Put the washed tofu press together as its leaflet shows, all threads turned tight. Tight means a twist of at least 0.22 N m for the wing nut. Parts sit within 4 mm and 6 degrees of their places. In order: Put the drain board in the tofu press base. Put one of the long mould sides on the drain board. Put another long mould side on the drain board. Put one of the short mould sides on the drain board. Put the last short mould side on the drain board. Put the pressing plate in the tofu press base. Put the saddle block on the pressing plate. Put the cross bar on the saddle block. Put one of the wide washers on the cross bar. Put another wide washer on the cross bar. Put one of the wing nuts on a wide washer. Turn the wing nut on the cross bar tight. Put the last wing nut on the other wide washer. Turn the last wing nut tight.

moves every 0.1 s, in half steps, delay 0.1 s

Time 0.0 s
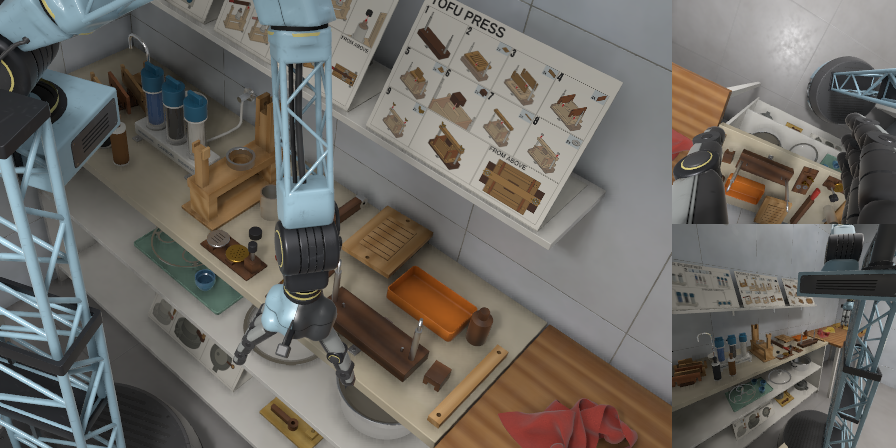C544 R508777449500600500405500533152t500408676i530590678m500590678r470590678e487605497

hold
R503498506501504499500
R508496517504510499500
R515492533507520496500
R522488548510526496500
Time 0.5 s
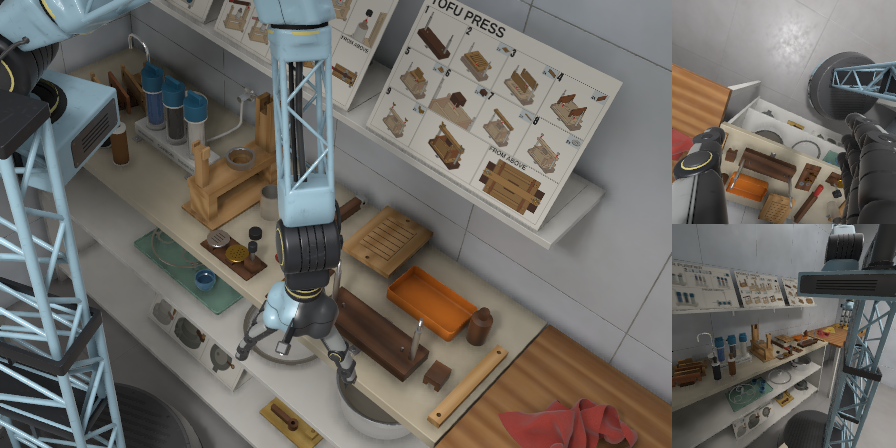C544 R509777451501600502407500537152t500408676i530590678m500590678r470590678e487605498

R525486554511532494500
R528484557511532492500
R528486557511532492500
R526484555511532492500e483478500
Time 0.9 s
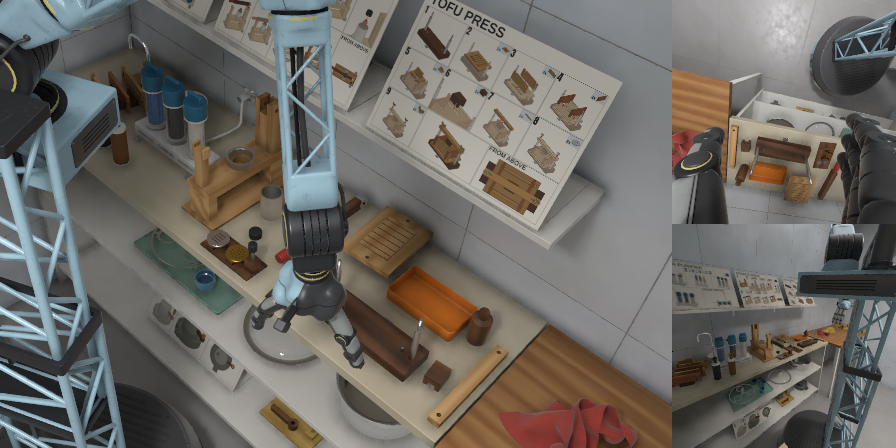C544 R515774462507599509417501556152t500408676i530590678m500590678r470590678e485602501

R526486555510532490500
R526486555510532490500
R524486555510532490500
R526486555509532489500
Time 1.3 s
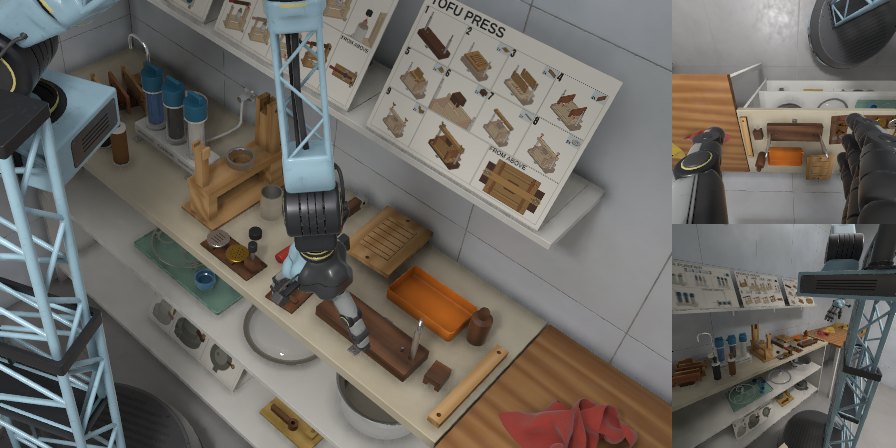C544 R520771473515598513433501574152t500408676i530590678m500590678r470590678e482598502

R522488548507526490500
R515492535506520492500
R510494521503512494500
hold
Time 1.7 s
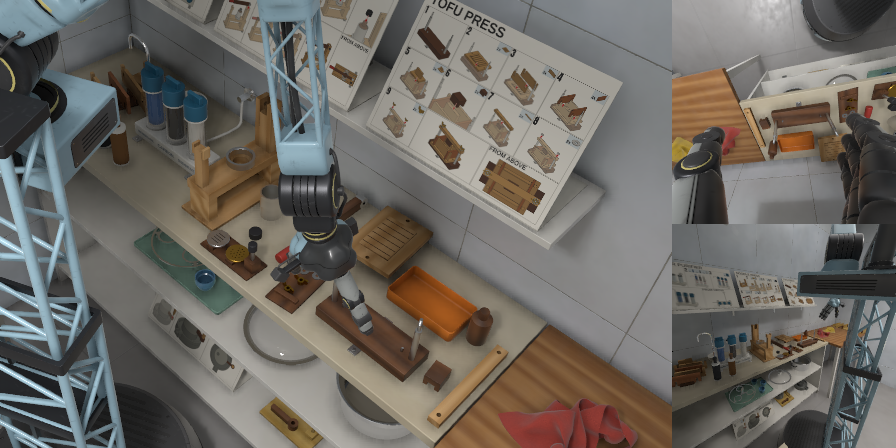C544 R525769482524596513447501585152t500408676i530590678m500590678r470590678e479595502

hold
hold
B500500501
B500500507
B500500518
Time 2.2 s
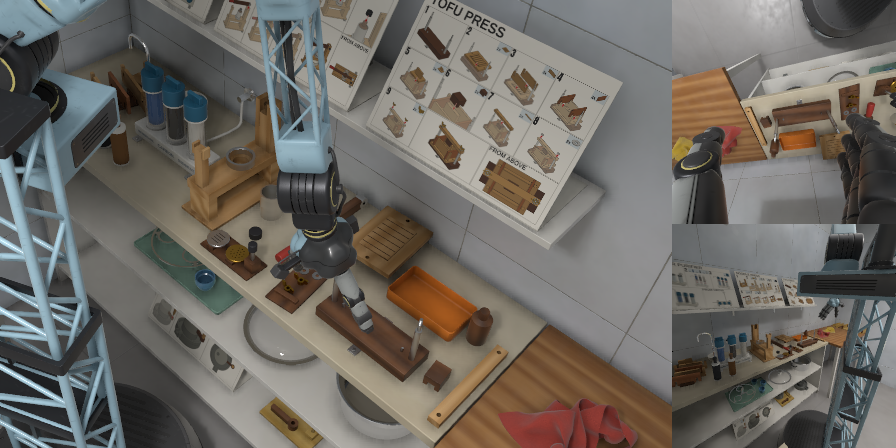C544 R525769483524596513447502585152t500408676i530590678m500590678r470590678e479594502

B500500532
R500500503 B500500544
B500500555
R500500503 B500500564
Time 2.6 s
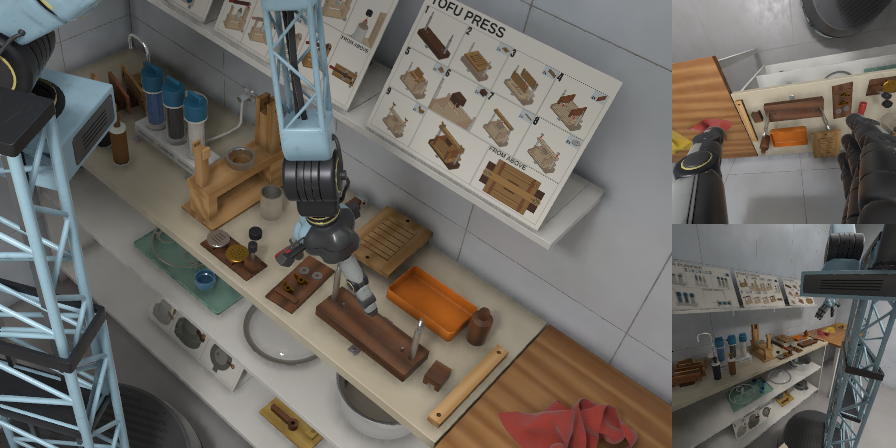C544 R526769494523596515441501581152t500408676i530590678m500590678r470590678e478594510

B500500571
R500498503 B500500575
R499498501500498500500 B500500577
B500500578
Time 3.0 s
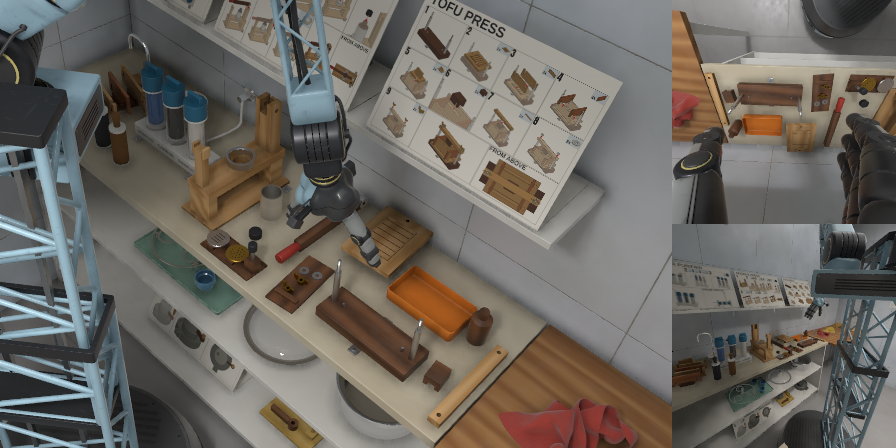C544 R525769522520596519427501568152t500408676i530590678m500590678r470590678e475594528

B500500576
B500500571
B500500564
B500500555
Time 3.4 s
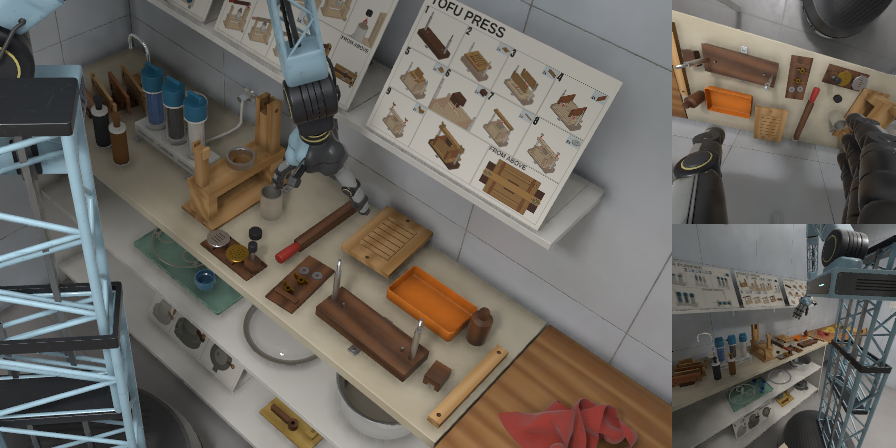C544 R517768551515596523414501550152t500408676i530590678m500590678r470590678e467594547

B500500544
B500500532
R500500497 B500500519
hold
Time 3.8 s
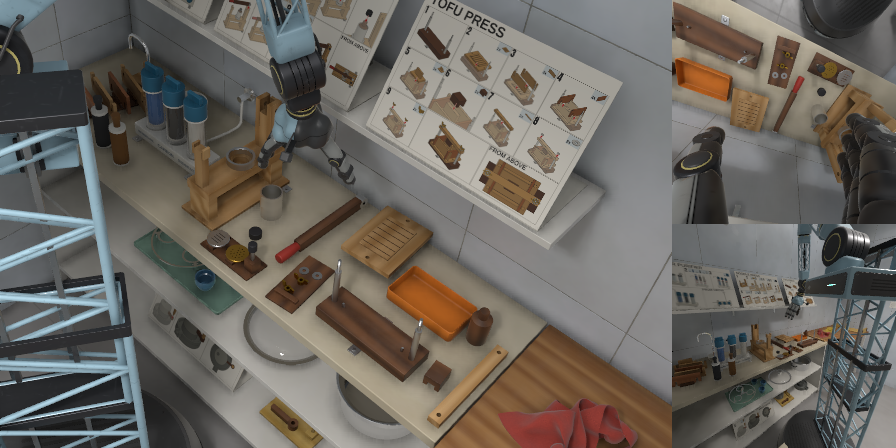C544 R510768568512596525408502539152t500408676i530590678m500590678r470590678e461594558

R501500496500502500500
hold
hold
hold
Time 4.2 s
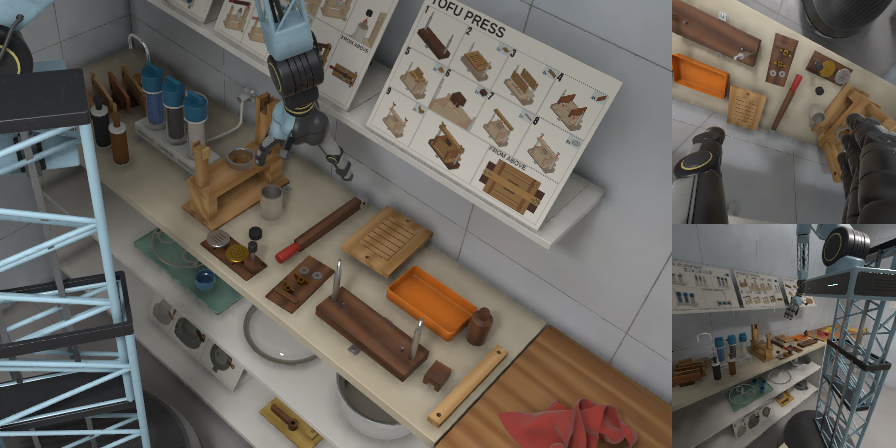C544 R509769569512596525408502538152t500408676i530590678m500590678r470590678e460594559

hold
hold
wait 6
Re494502500
R499498501
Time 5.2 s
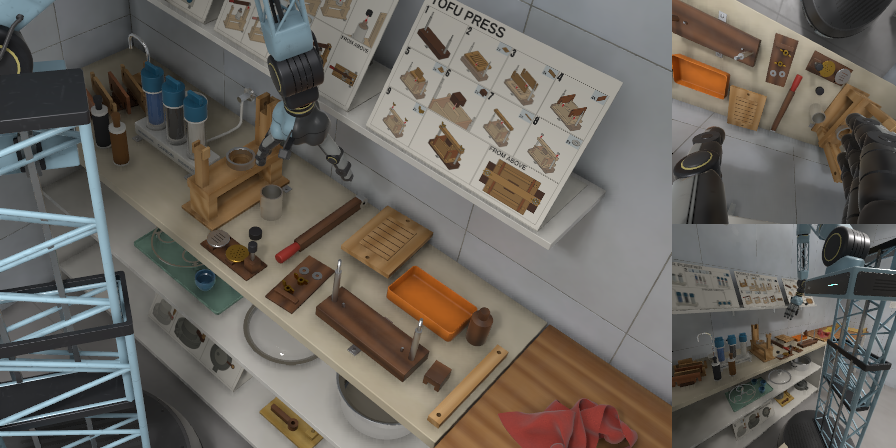C544 R509769569512596525408502538152t500408676i530590678m500590678r470590678e460594558

Re487504498
Re486504500
Re486508500
Re483506500
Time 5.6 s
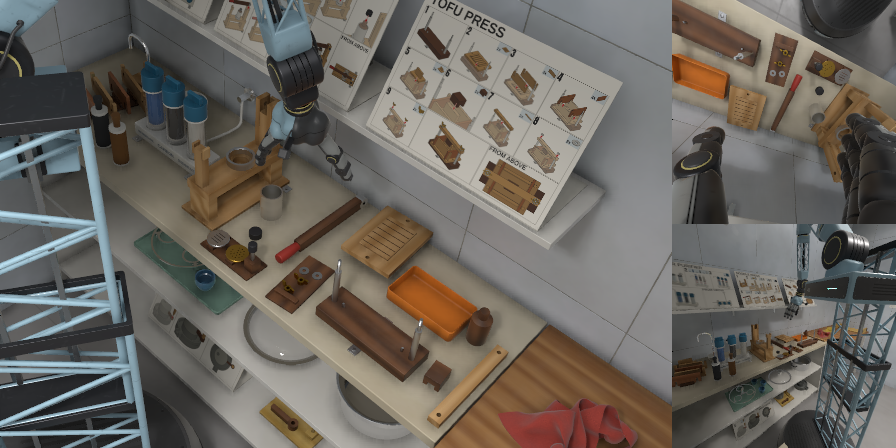C544 R509768569512596525408502538152t500408676i530590678m500590678r470590678e458595558

Re483506500
Re480508500
Re479508501
Re476510501
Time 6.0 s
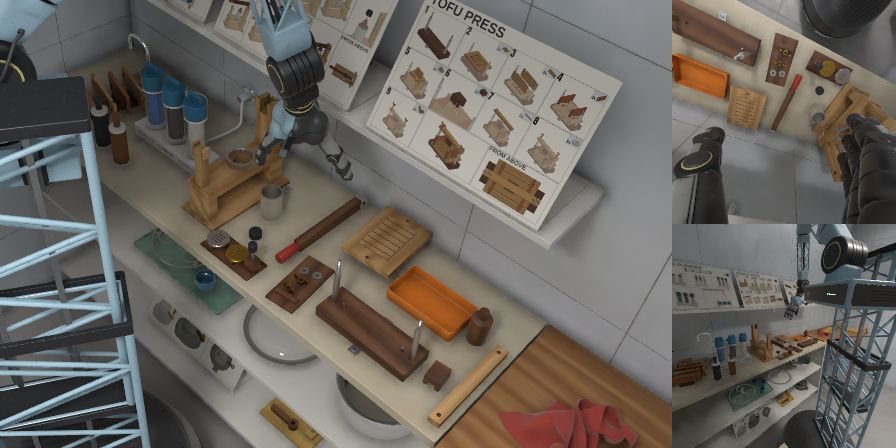C544 R509768569512596525408502538152t500408676i530590678m500590678r470590678e453597558

R500498500e473512501
Re473514501
Re470514501
Re470516501
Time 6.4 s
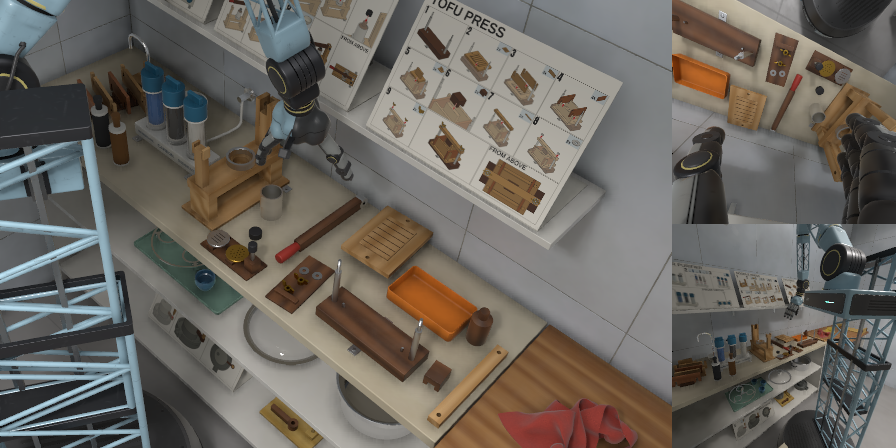C544 R509768569512596525408502538152t500408676i530590678m500590678r470590678e449598558

Re469518500
Re466518500
Re466520500
Re465520498
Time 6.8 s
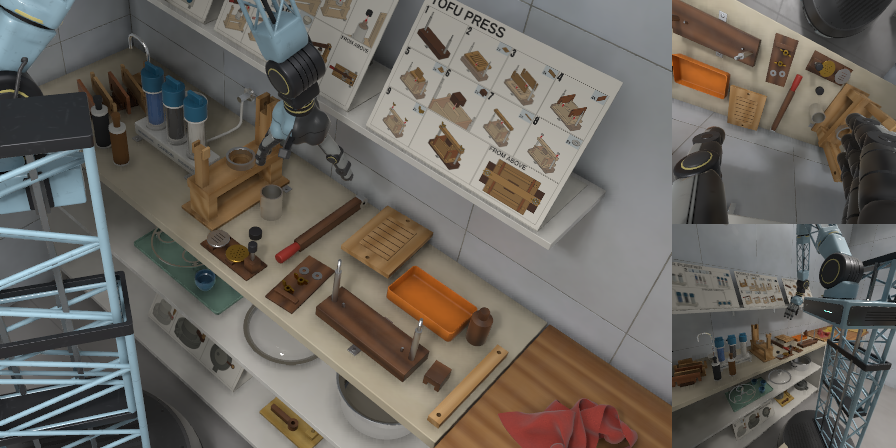C544 R509768569512596525408502538152t500408676i530590678m500590678r470590678e443602558

Re465522498
Re465522495
Re465524495
Re465524495
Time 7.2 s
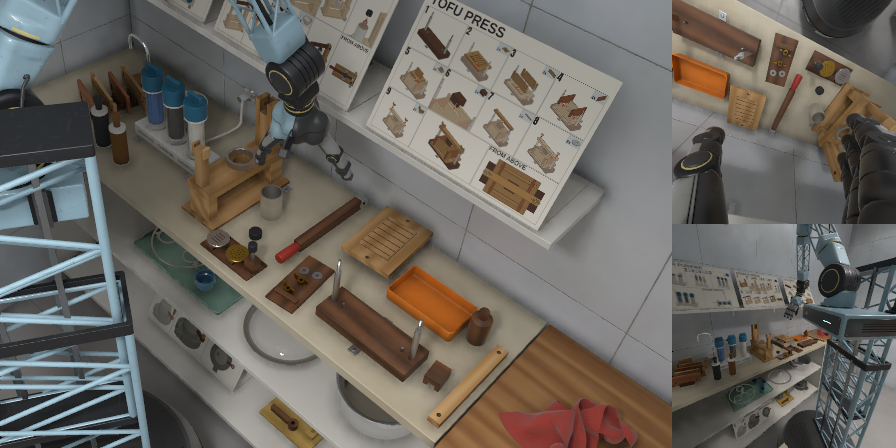C544 R509768569512596525408502538152t500408676i530590678m500590678r470590678e436606557

Re466526494
Re466526491
Re466526491
Re466526491
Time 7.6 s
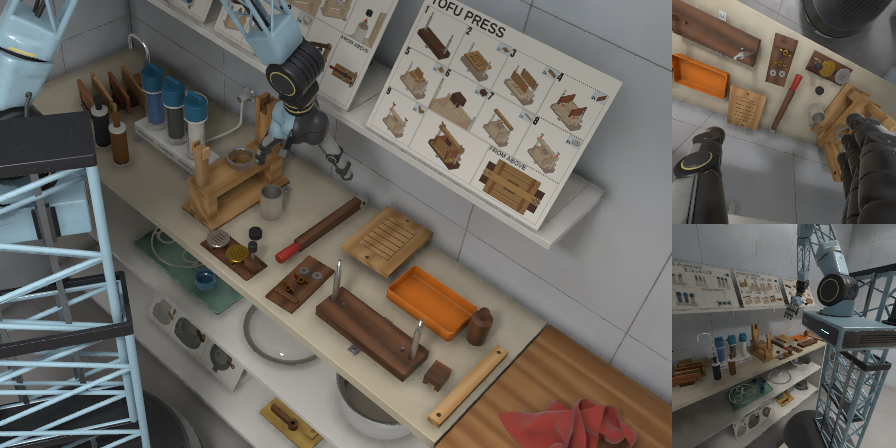C544 R509768569512596525408502538152t500408676i530590678m500590678r470590678e429611556

Re469528491
R501500501e469528488
Re469528488
Re470530487
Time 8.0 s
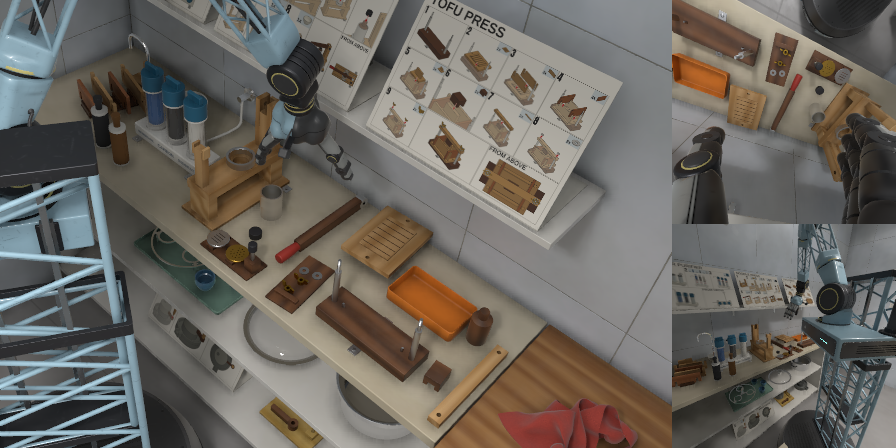C544 R509768569512596525408502538152t500408676i530590678m500590678r470590678e423616554

R500500500e470530487
Re472530486
Re472530486
Re473532484
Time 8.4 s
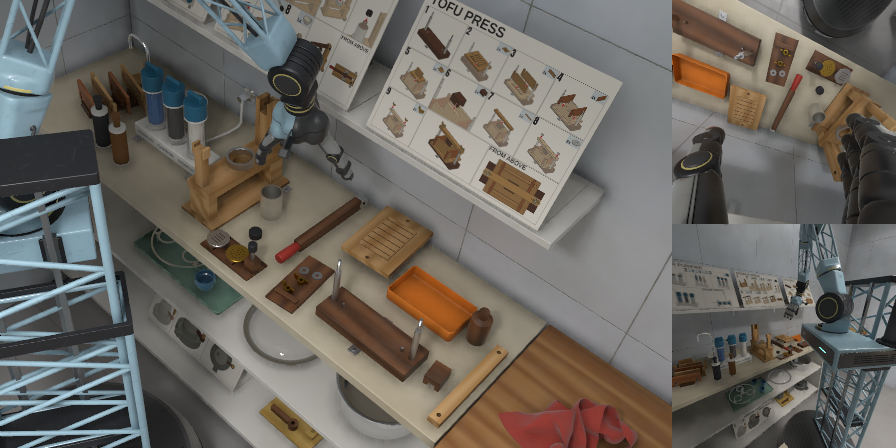C544 R509768569512596525408502538152t500408676i530590678m500590678r470590678e417622551

Re473532481
Re473532481
Re475534483
Re476534481
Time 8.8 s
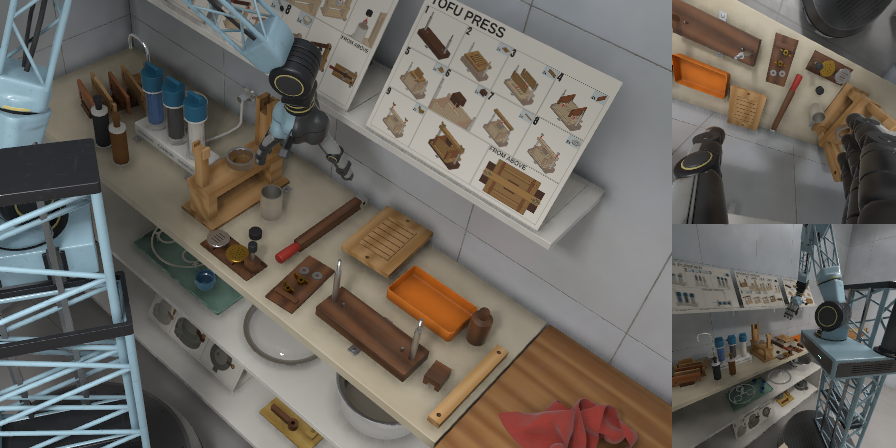C544 R509768569512596525408502538152t500408676i530590678m500590678r470590678e411628547

Re476534481
Re478534480
Re479536481
Re480536480
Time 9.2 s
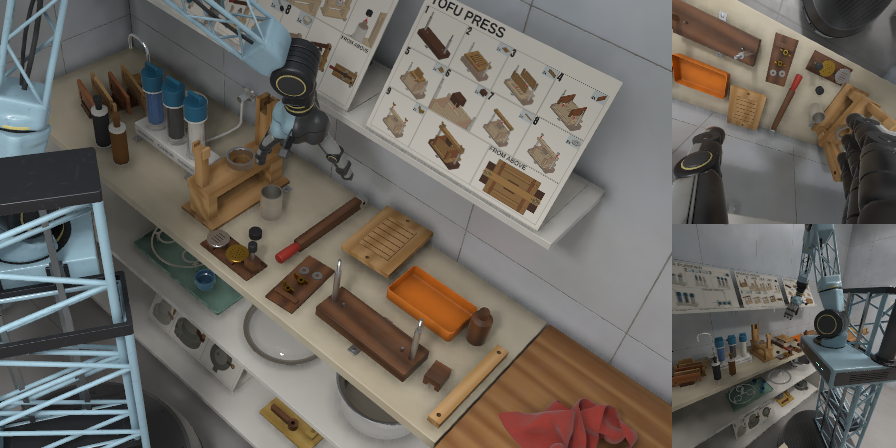C544 R509768569512596525408502538152t500408676i530590678m500590678r470590678e406635543

Re480536480
Re480536480
Re483536480
Re485534481
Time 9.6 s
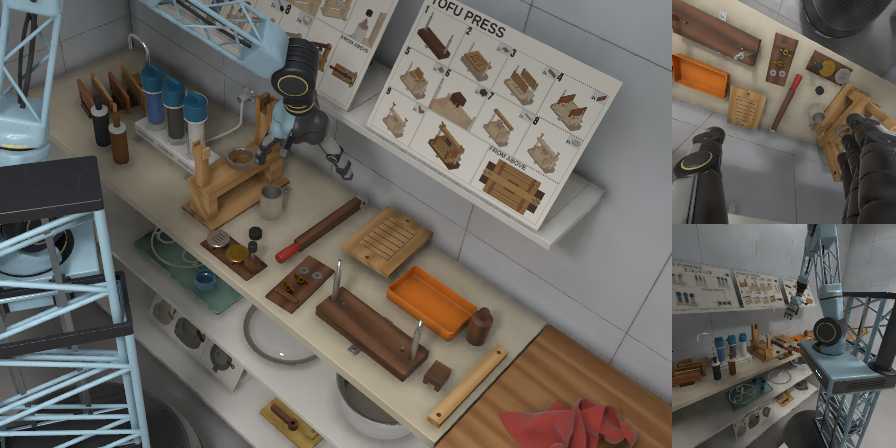C544 R509768569512596525408502538152t500408676i530590678m500590678r470590678e402642539

Re487530484
R500502500e490526487
Re490524490
Re492522491
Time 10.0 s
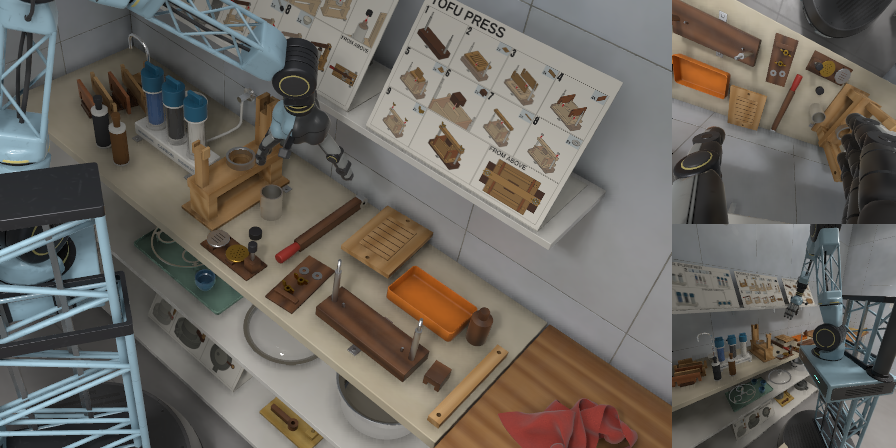C544 R509768569512596525408502538152t500408676i530590678m500590678r470590678e399649535

Re493520490
Re494518491
R500502500
Re494514494
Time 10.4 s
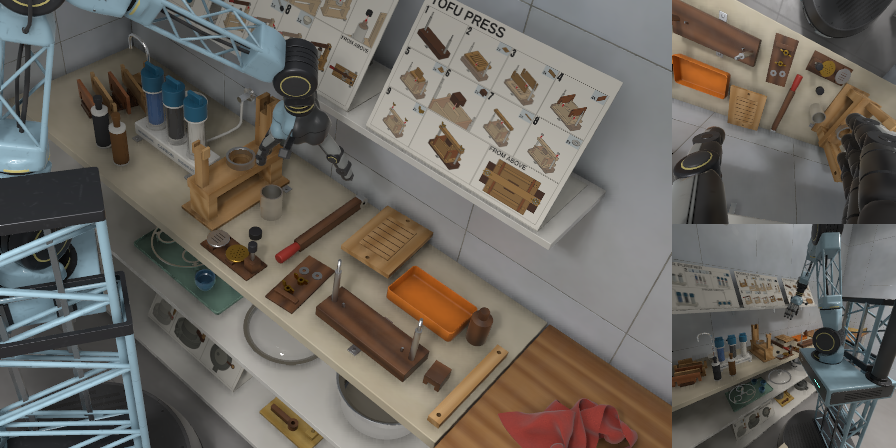C544 R509768569512596525408502538152t500408676i530590678m500590678r470590678e398653533

hold
Re497512494
hold
hold
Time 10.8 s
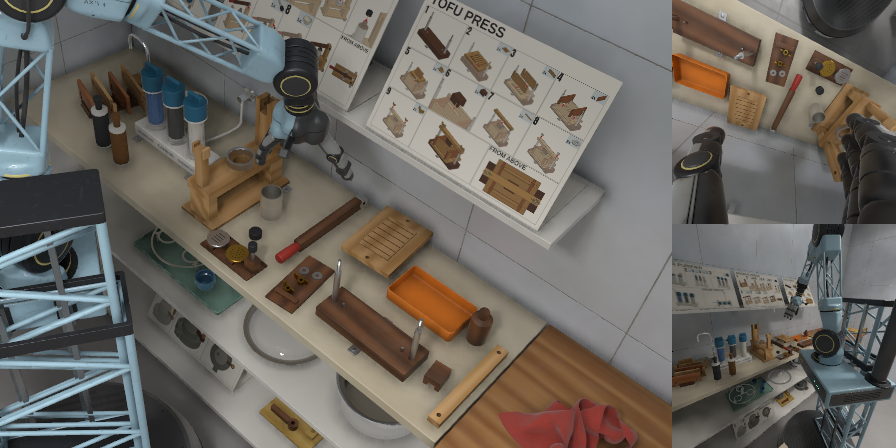C544 R509768569512596525408501538152t500408676i530590678m500590678r470590678e397655532

hold
hold
R504518501503502497500
R511536506507502493500
R524558510511506489500
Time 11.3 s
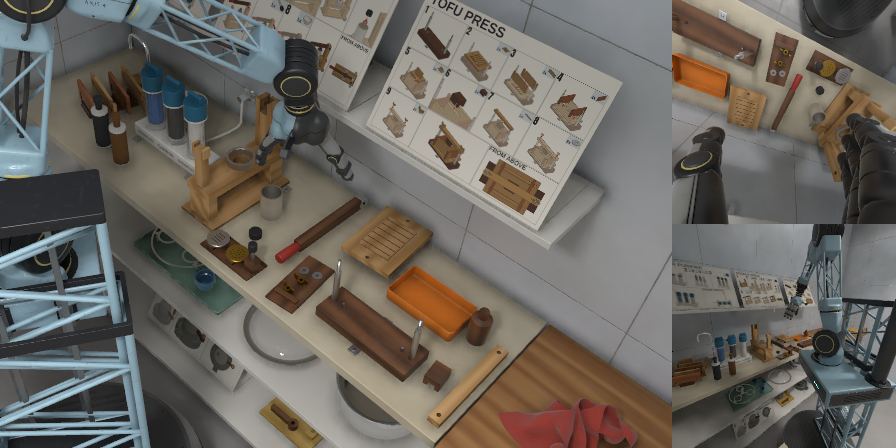C544 R509769569513596526408502538152t500408676i530590678m500590678r470590678e397655533

R538572513513508487500
R548580512513510487500
R554584509513512487500
R555582505510516487500
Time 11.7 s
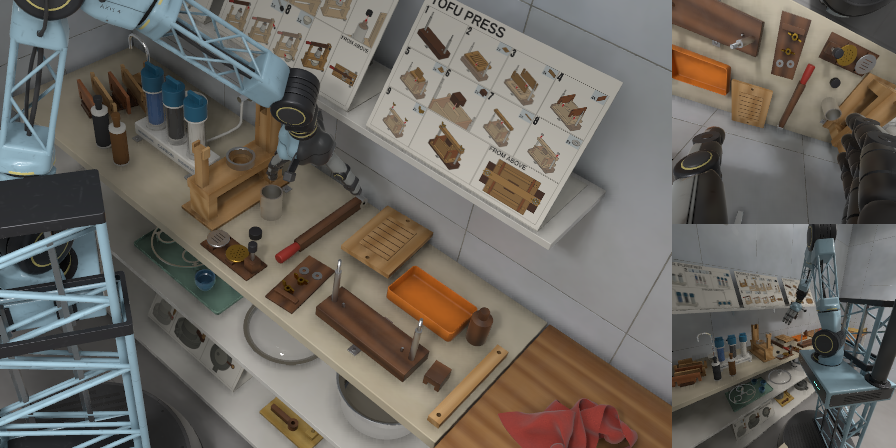C544 R516783572521592532410505543152t500408676i530590678m500590678r470590678e404658540

R555582499509518489500
R555582496507518490500
R554584489509520492500
R551584484507522493500
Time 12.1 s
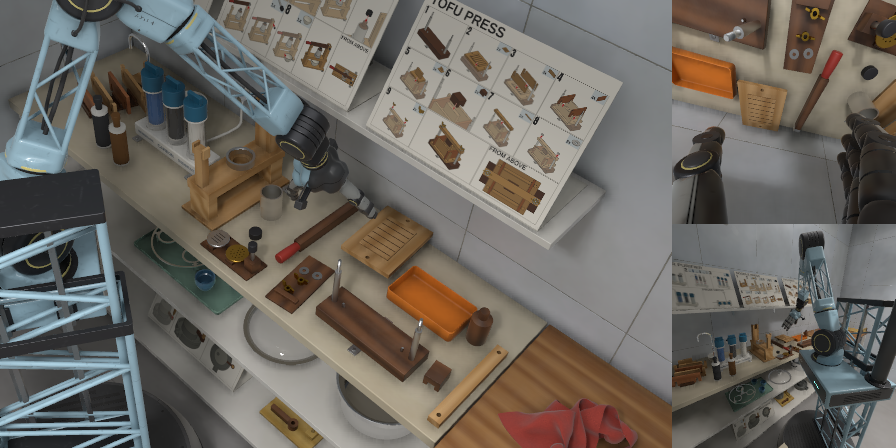C544 R528799573530589535416508553152t500408676i530590678m500590678r470590678e418664549

R545580478506524494500
R534564481501520496500
R523546483501516496500e535522502
R511524492
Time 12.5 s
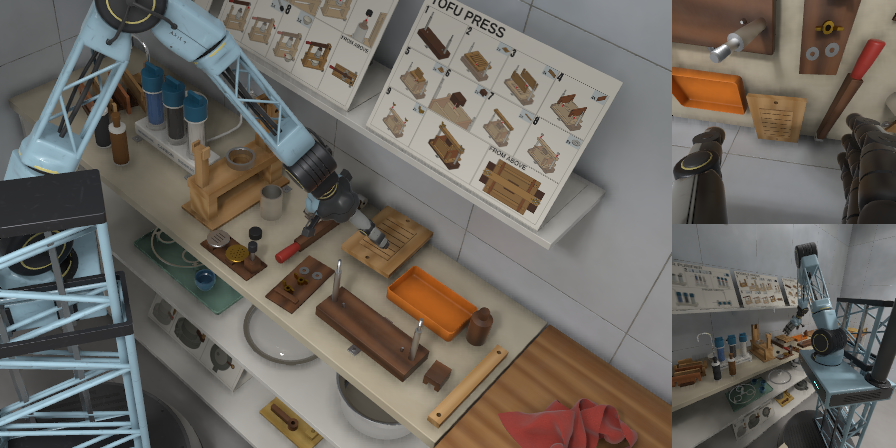C544 R537815569538587532425508566152t500408676i530590678m500590678r470590678e431671553

hold
R501500499500500500500
hold
hold
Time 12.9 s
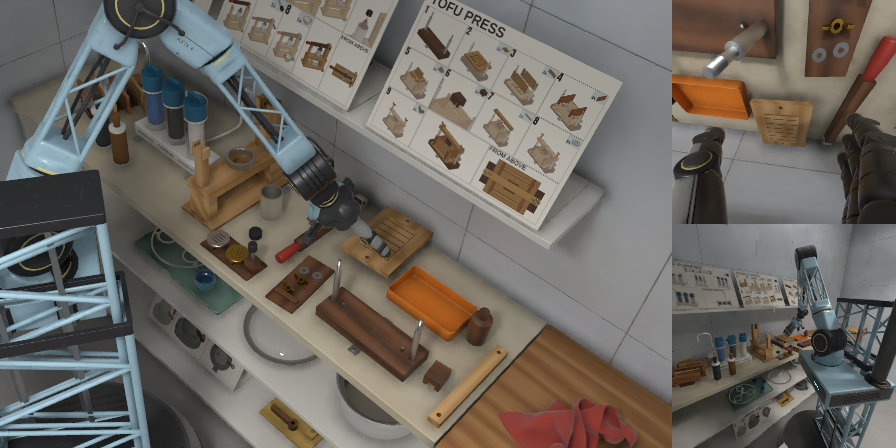C544 R539818568540586531428509568152t500408676i530590678m500590678r470590678e434673553

hold
hold
R500498500
R503498500500500497500
R508496500
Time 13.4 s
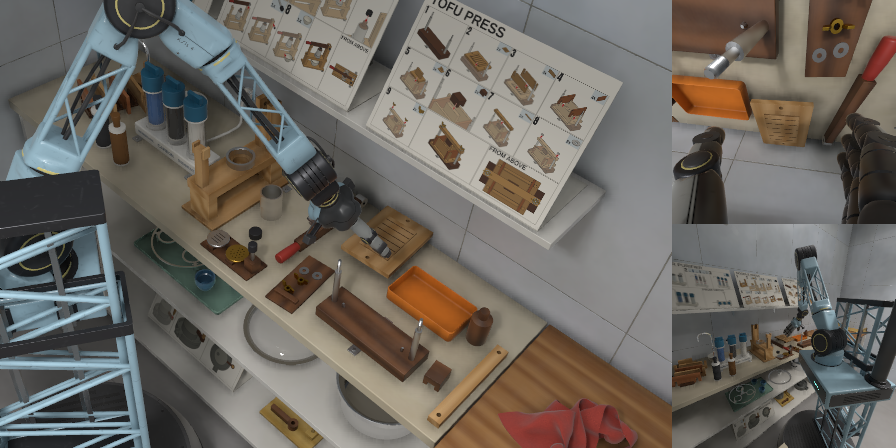C544 R539818568540586531428509568152t500408676i530590678m500590678r470590678e434673553

R511496500500502494500
R516494502500502494500
R517492500500500492500
R523490500499500490500
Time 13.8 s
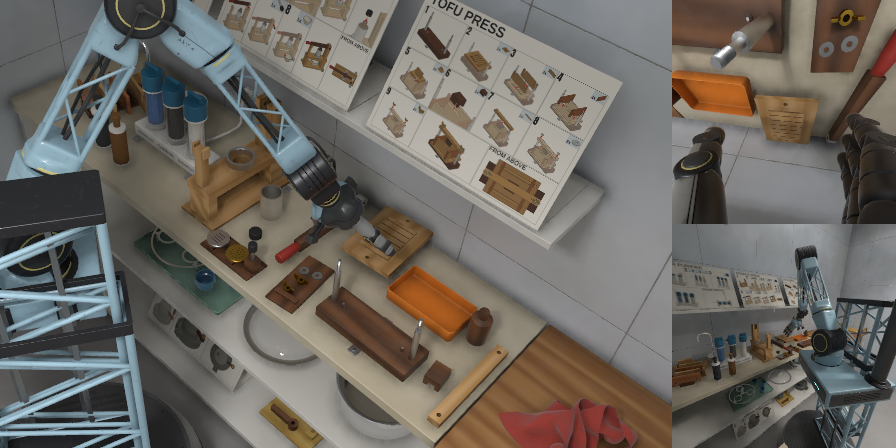C544 R541817568543585531429511569152t500408676i530590678m500590678r470590678e434673553

R524488499500502489500
R525488497500502489500e504498487
R527486493499502487500e504498484
R530486490496504487500e504498487
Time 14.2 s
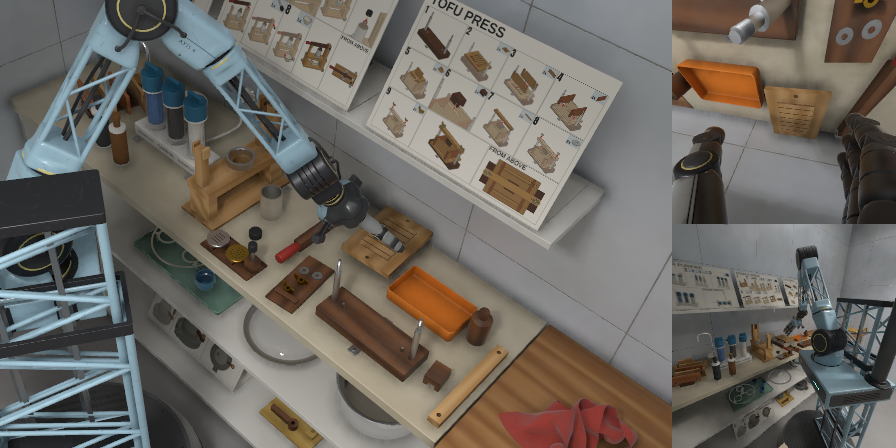C544 R546815567550581530430517569152t500408676i530590678m500590678r470590678e435673551

R528486492496504487500e503498489
R528486489494504489500e504498487
R528486486494504489500e504498487
R526486483494506489500e504498487
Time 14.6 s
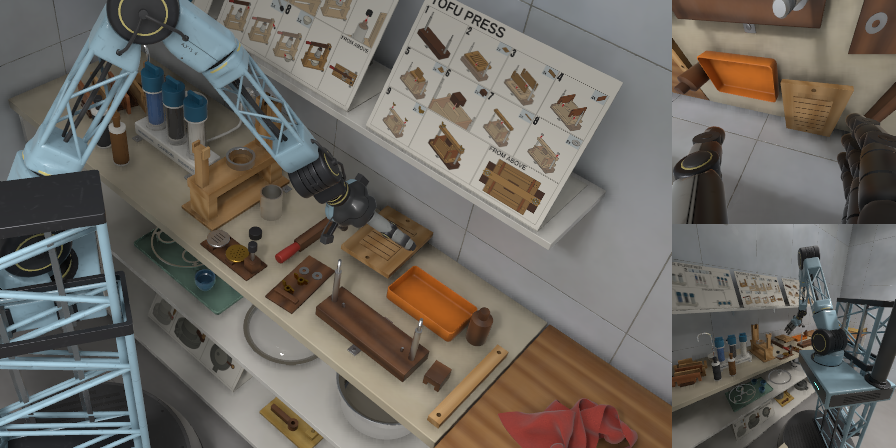C544 R553812565557578526434525570152t500408676i530590678m500590678r470590678e436672549

R524490482493506490500e503500489
R521490479492506491500e503500489
R519492479492508494500e503498489
R514492478492508497500e504498487
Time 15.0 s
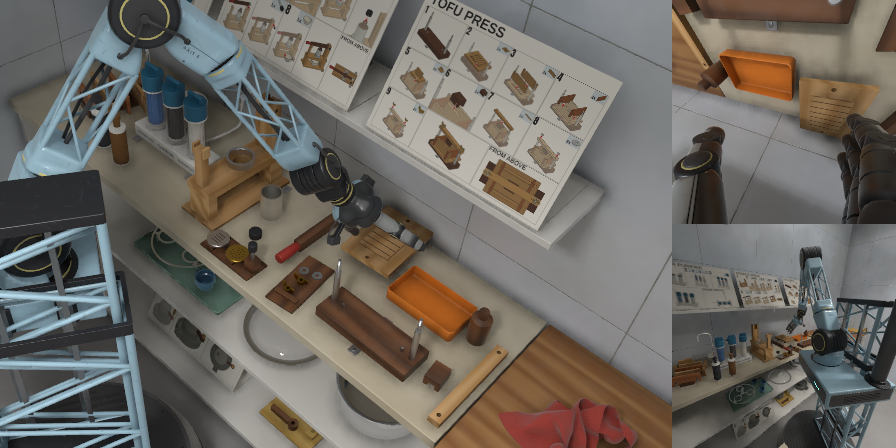C544 R558810561563575520438533572152t500408676i530590678m500590678r470590678e437672546

R512496477492506497500e504498487
R509498480490506498500e503498486
R504500479490506501500
R500502483493506504500
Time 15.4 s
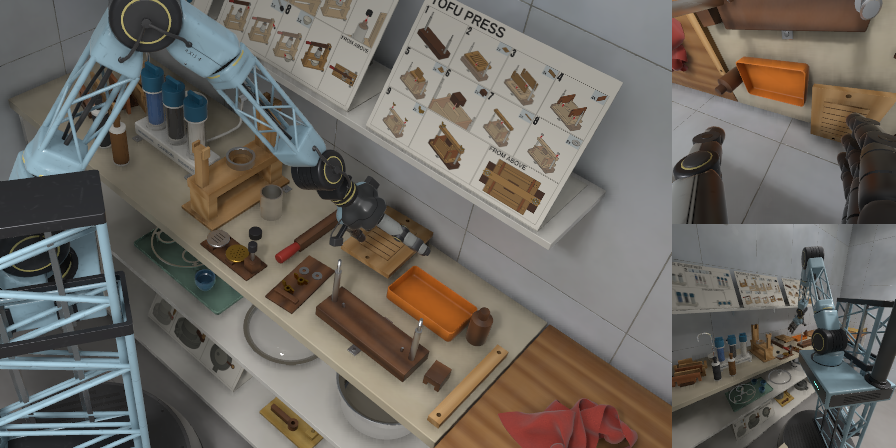C544 R560809557565575512442538572152t500408676i530590678m500590678r470590678e437672543

R495504483494504506500
R493506487494504508500
R490506490494502508500
R486508494496502510500e503498483
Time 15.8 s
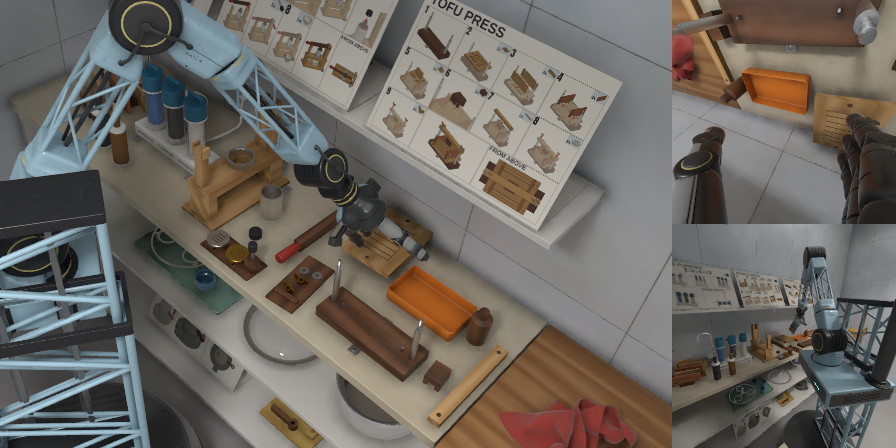C544 R559810554561579507443538572152t500408676i530590678m500590678r470590678e438671540

R484508498497500511500e502498487
R482508501498500513500e502498487
R479510504500498514500e502498484
R479508510501496513500e502498484
